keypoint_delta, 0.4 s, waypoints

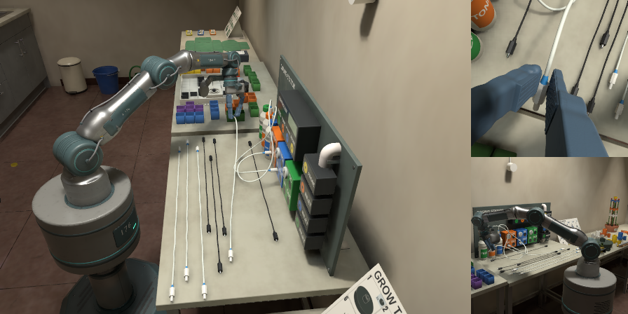R -11 717 1391, 5 91 -42, -98 -5 -21, 11. Base. Camera 849, 0 56 83, 100 -1 0

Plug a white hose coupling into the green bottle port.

R479459521564449459590454454 B500500500
